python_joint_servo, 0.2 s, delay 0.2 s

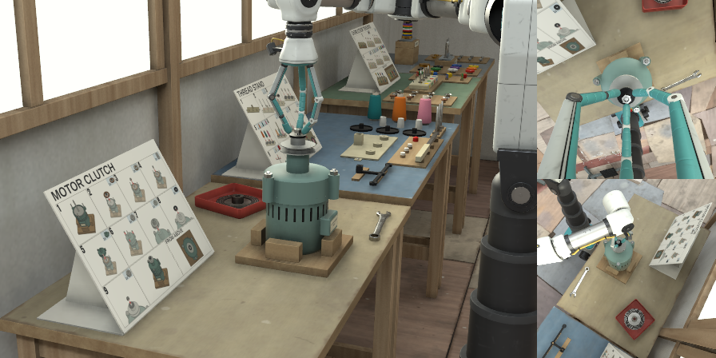R joints 91 53 -87 104 -89 93 17, 481 -196 303, 0 0 -100, -83 -56 0, 27, tips 0 -20 200, 17 10 200, -17 10 199. Torso joints 405. Base. Camera 59 1417 696, 28 -91 -29, -96 -29 1
arm.servo_j([1.582, 0.921, -1.510, 1.814, -1.562, 1.632, 0.302])
arm.gripper.move(0.027)
arm.move_thumb(0.000, -0.020, 0.200)
arm.move_index(0.017, 0.010, 0.200)
arm.move_middle(-0.017, 0.010, 0.199)
torso.move(0.405)
base.move(0.000, 0.000, 0.000)

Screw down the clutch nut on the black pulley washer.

arm.servo_j([1.570, 0.920, -1.500, 1.814, -1.569, 1.637, -0.643])
arm.move_middle(-0.016, 0.010, 0.199)
torso.move(0.407)
